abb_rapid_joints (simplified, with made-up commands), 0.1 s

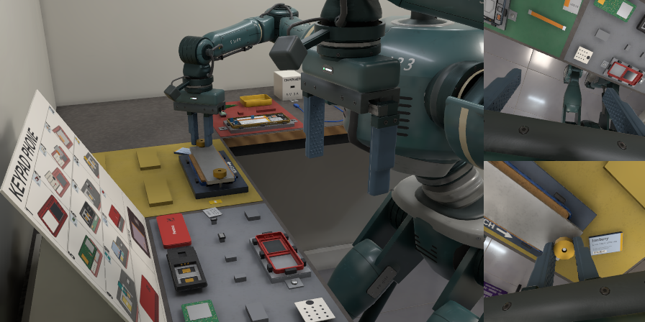R joints 62 104 -63 129 -85 86 166, 281 -418 51, 0 0 -100, 65 -76 0, 25. L joints 138 59 -107 110 121 -104 52, 366 267 248, 0 0 -100, 0 -100 0, 110. Torso joints 273. Base. Camera 699 734 475, -38 -85 -37, -91 42 -3
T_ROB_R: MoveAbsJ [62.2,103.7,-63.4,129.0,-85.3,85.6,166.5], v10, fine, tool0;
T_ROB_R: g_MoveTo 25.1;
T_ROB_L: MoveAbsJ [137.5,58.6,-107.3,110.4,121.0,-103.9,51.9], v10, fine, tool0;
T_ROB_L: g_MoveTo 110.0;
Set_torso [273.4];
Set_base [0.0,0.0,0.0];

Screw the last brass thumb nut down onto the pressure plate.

T_ROB_R: MoveAbsJ [62.2,103.7,-63.3,129.0,-85.3,85.6,167.0], v10, fine, tool0;
T_ROB_R: g_MoveTo 15.2;
